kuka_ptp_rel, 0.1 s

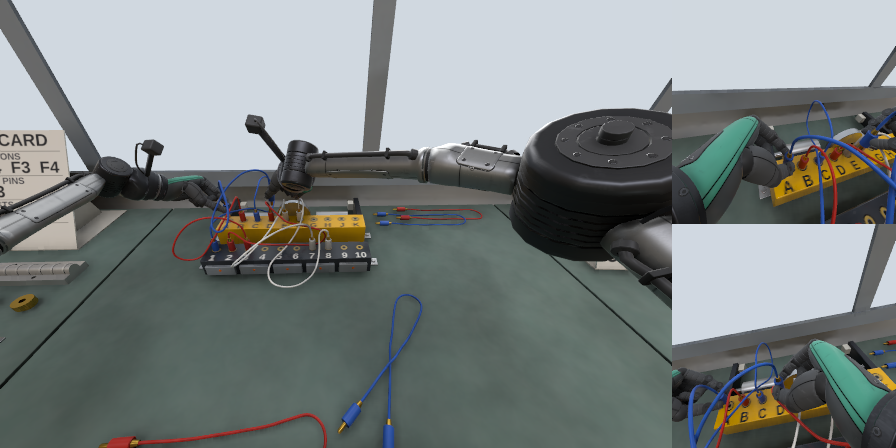R joints 117 5 -112 66 61 -42 125, 717 125 151, 29 63 -72, 91 -42 0, 3, tips 16 34 124, 16 59 126, 7 45 64, -10 43 57, -22 41 52. L joints 92 42 -75 46 122 -51 2, 739 260 101, 0 -70 -72, -100 1 0, 3, tips 15 -35 125, 16 -60 126, 6 -45 64, -10 -43 57, -22 -42 52. Torso joints 170. Base. Camera 192 -4 428, 81 -4 -58, -4 -100 1

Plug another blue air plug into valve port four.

R: GRIP(0.0)
L: PTP_REL {A1 0.10, A2 -0.06, A3 -0.25, A4 -0.13, A5 -0.40, A6 -0.15, A7 0.11}
L: GRIP(0.0)
